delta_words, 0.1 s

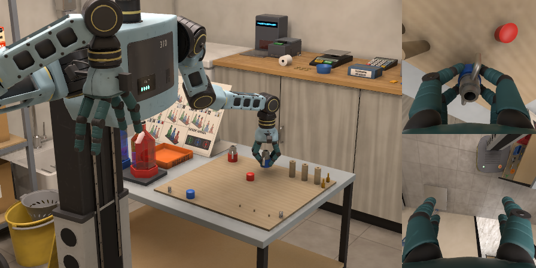R -174 354 1007, 0 100 0, 48 0 88, 112, tips 19 -66 131, 19 66 131, -19 66 131, -19 -66 131. L 228 788 1940, 0 100 0, -100 0 0, 11, tips 21 12 130, 19 -15 130, -19 -11 129, -19 13 130. Base. Camera 839, 0 33 94, 100 1 0

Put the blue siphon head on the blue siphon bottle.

R right 0 tipaway 0i500500500m500500500r500500500 L left 42 up 30 away 5 ccw 2 close 11t497475486i501539473m501534477r501463474 B500500500
